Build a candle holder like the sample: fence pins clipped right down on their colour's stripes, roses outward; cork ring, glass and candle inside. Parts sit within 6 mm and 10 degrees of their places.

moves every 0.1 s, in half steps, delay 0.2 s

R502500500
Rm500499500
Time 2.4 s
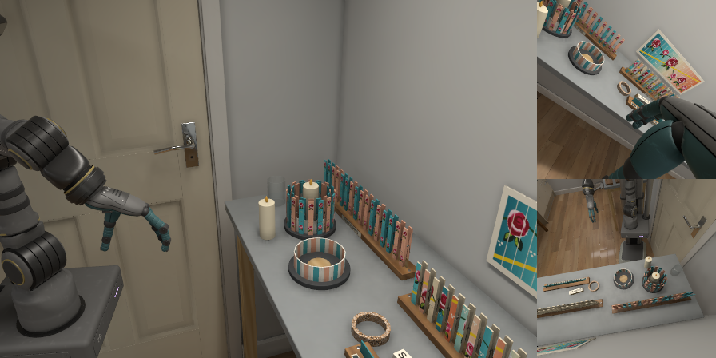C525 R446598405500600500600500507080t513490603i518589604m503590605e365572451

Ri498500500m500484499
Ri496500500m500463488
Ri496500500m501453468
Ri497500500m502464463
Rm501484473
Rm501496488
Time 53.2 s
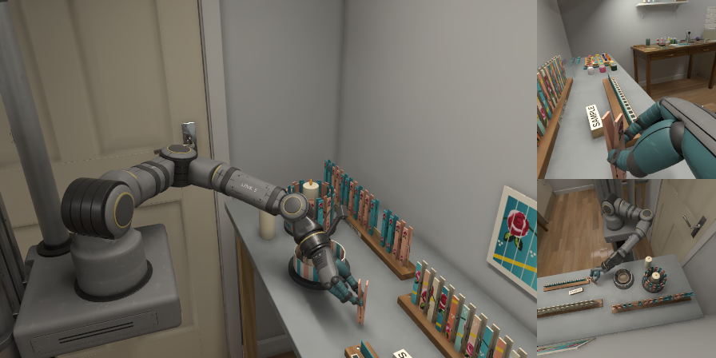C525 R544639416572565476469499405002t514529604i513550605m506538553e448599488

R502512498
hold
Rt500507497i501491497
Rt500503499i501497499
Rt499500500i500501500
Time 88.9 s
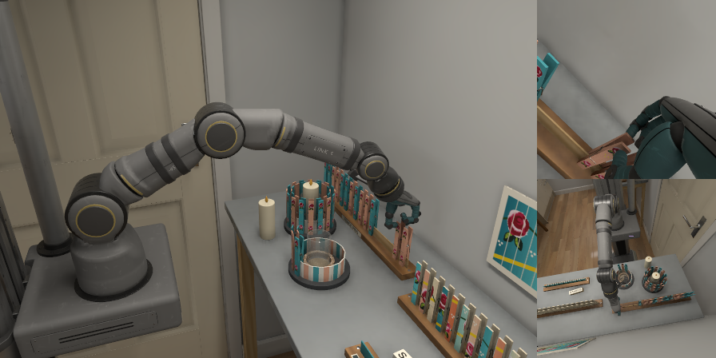C525 R578631466500600500595500530009t514524590i515555590m505537561e480561440

R498498500500498500500t500505500i500496500
Ri500495500
R498498500i500495500
Ri500497500
Rt500501500i500501500
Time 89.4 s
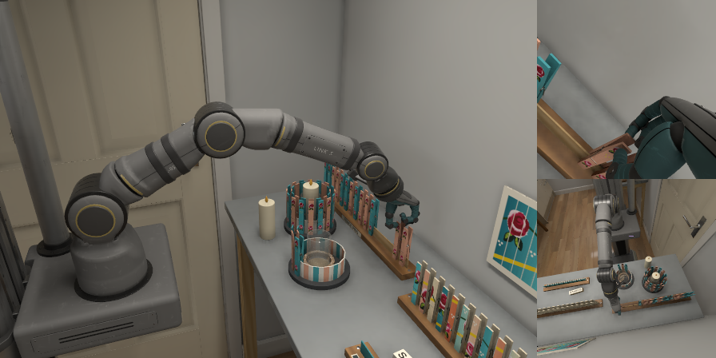C525 R577631466500600500595500531005t514527591i515553592m505537562e480561440

Rt500499499i500497498
Rt501505497i502491496m500500498
Rt502510494i503486493m500500497
Rt502512494i503487493
Rt501513494i502486493m500500497
Rt501513494
Rm500500497
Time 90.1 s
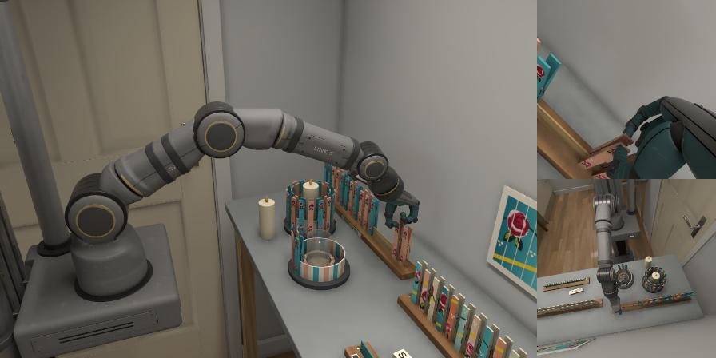C525 R577631466500600500595500531002t515528589i519549591m506537560e480561440

Rt502514493i502487492
hold
Rm500500498
hold
hold
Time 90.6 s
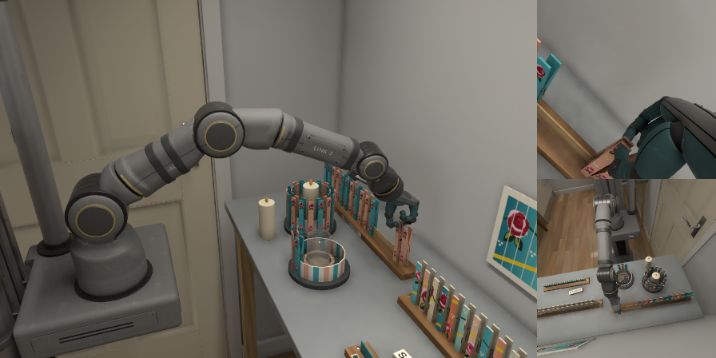C525 R577631466500600500595500531001t514529590i515548591m506537556e480561440

R500482500m500501498
R500462500500502500500
R500434500
R496420499500500500500
R484424501500490500500
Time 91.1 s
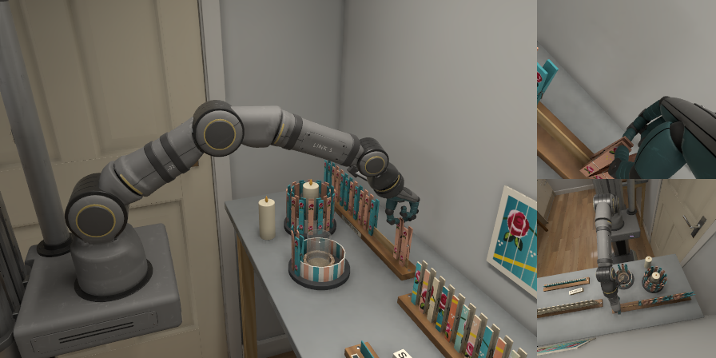C525 R577628466500600500595500531001t514529590i515548591m506538553e479560440

R464442499500482500500
R438460483500472500500
R416470460500464502500
R401470429500460502500
R393472405500458502500
